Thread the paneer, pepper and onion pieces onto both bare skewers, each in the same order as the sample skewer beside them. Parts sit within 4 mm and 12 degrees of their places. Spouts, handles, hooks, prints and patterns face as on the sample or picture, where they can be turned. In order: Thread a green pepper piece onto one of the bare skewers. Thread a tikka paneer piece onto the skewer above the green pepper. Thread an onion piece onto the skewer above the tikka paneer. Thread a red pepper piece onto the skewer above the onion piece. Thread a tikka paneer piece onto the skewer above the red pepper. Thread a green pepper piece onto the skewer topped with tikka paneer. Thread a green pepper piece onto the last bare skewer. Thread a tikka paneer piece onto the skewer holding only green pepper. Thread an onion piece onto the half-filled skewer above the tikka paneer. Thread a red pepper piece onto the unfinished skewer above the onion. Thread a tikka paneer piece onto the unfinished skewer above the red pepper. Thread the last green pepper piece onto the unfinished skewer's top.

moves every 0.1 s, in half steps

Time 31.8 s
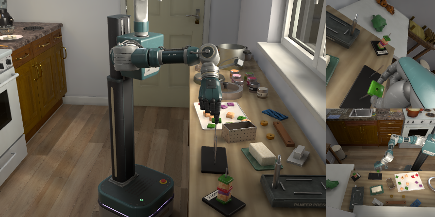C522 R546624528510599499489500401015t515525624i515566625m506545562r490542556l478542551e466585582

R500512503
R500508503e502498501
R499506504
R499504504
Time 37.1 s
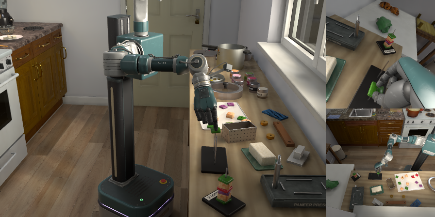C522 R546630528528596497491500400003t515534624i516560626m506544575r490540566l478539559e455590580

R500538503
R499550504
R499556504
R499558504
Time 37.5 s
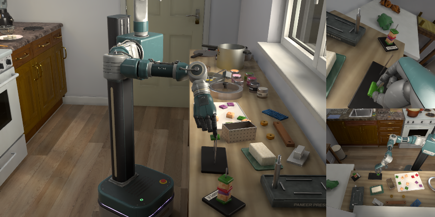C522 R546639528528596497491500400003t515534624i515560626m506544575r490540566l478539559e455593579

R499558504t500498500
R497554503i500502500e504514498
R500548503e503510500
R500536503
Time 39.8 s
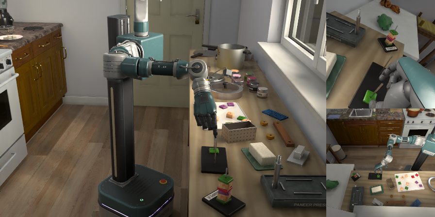C522 R546632528527596497491500400029t515516624i515577625m506544574r490540566l479539559e455591580

R510390532500508503500
R526428570502510504500
R538474603502514507500e545472511
R545502619502516507500e557478513
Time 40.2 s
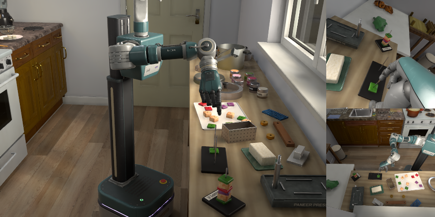C522 R552620545524597496481500402030t515516624i515578625m506544574r490540566l479539559e462583582

R545512622502516507500e565484515
R545518622502516507500e571492517
R545520622502516507500e579492523
R544518623504516508500e584492530
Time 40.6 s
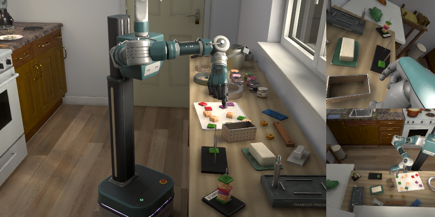C522 R562624571518598495469500405030t515516624i515578625m506544574r490540566l479539559e477580586

R544516621502516507500e587484539
R544518621502516507500e584460555
R542522619502516507500e585448569
R538540608503516505500e583462572
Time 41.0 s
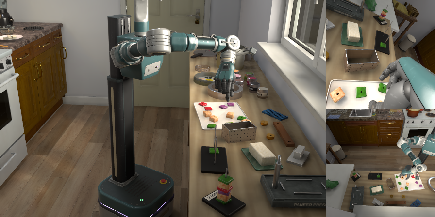C522 R572629597513599494458500409030t515516624i515578625m506544574r490540566l479539559e496572598

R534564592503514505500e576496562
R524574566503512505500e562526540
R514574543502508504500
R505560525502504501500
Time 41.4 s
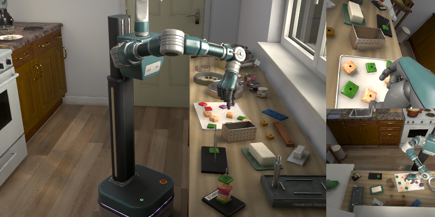C522 R577644609509599494451499413030t515516624i515578625m506544574r490540566l479539559e509575607

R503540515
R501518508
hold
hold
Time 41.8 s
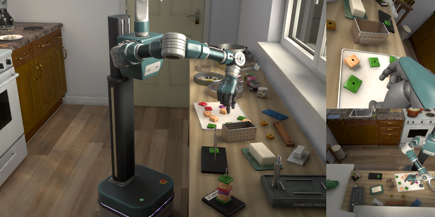C522 R577648610509599495451500413030t515516624i515578625m506544574r490540566l479539559e511578608

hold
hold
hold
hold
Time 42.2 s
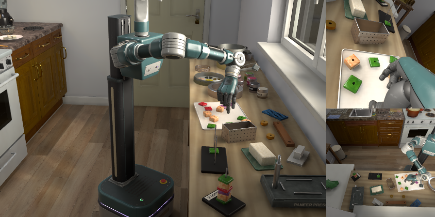C522 R577648610509599495451500413030t515516624i515578625m506544574r490540566l479539559e511578608

R498498506500492500500
R497496510500484500500
R496492512500474500500
R493490515500466500500
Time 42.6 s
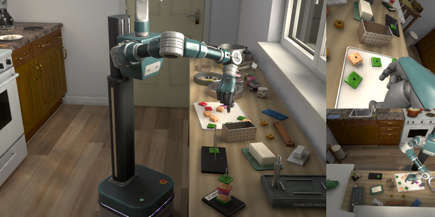C522 R576647612510599496464500407030t515516624i515578625m506544574r490540566l479539559e509577606

R490490518500458500500e474482484
R491490521500452500500e470478483
R491488521498448499500e465482479
R491490521498446499500e462486477
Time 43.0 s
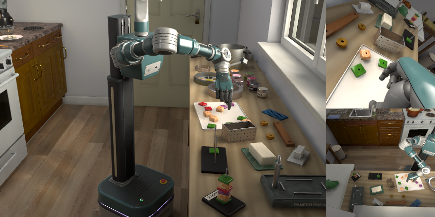C522 R574645616511599500501500400030t515516624i515578625m506544574r490540566l479539559e502573602

R490492522500446500500
R490492522500446500500
R491492524500446500500
R490496525500446500500
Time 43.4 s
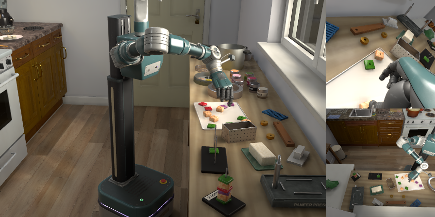C522 R572644621510599504541499409030t515516624i515578625m506544574r490540566l479539559e494571597

R488500524500446500500e461504476
R490502522500448500500e459502477
R491504524500448500500e462508477
R492506522500450500500e465516477
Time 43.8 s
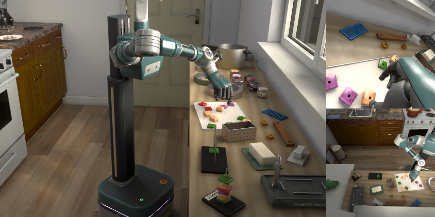C522 R570644626507600507574499432030t515516624i515578625m506544574r490540566l479539559e485572592

R492508516503458500500e470518480
R494510513501466498500e476514485
R494512513500476500500
R494514513500486500500
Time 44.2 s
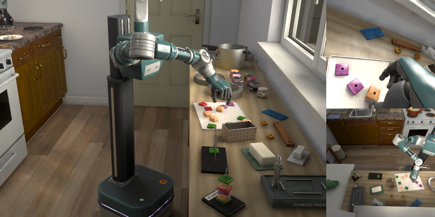C522 R569647628506599509587499451030t515516624i515578625m506544574r490540566l479539559e481575589

R497508510
hold
R500498503500500500500
hold
R500500500
R501504496
